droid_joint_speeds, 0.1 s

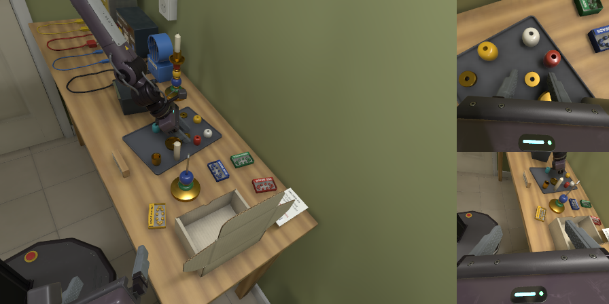R joints -14 46 3 105 -76 10 162, 354 -191 211, 10 82 -57, 91 16 38, 110. L joints 57 45 -118 71 3 -19 -76, 556 302 22, 61 -6 -79, -10 -99 0, 50. Torso joints 932. Base. Camera 434 -367 713, 27 61 -74, 96 -22 17

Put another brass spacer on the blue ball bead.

[0.00, 0.00, 0.00, 0.00, 0.00, 0.00, 0.00, 0.00, 0.00, 0.01, 0.00, 0.02, 0.00, -0.01, 0.00, 0.80, 0.000, 0.000, 0.000, 0.00]
